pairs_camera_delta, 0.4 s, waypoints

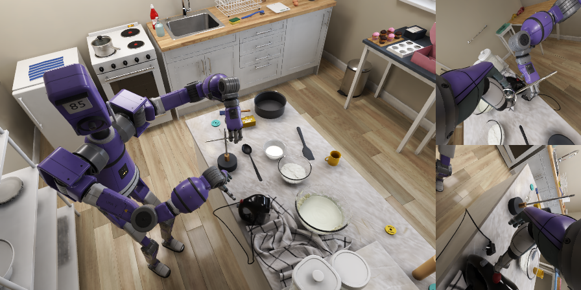R 53 201 1233, 56 62 55, -25 -51 83, 96, tips 15 -12 123, 21 104 125, 4 106 125, -13 107 122. L 60 -31 1165, 7 68 73, -16 -72 68, 14, tips 14 -30 124, 21 -55 125, 4 -64 124, -12 -56 121. Base. Camera 1209, -7 -67 -73

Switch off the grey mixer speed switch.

R: position x=+16 y=+27 z=+26 rotation rx=+0.2 ry=+0.3 rz=+0.9 thumb thumb_x=+0 thumb_y=+0 thumb_z=+0 index index_x=+0 index_y=+2 index_z=+0 middle middle_x=+0 middle_y=+0 middle_z=+0 | L: position x=+1 y=+0 z=+0 rotation rx=-0.1 ry=+0.0 rz=-0.1 grip=-14 thumb thumb_x=+3 thumb_y=-17 thumb_z=-5 index index_x=-1 index_y=+14 index_z=-6 middle middle_x=+0 middle_y=+1 middle_z=+0 ring ring_x=+0 ring_y=+3 ring_z=-1 | base forward=+0 left=+0 turn_left=+0.0
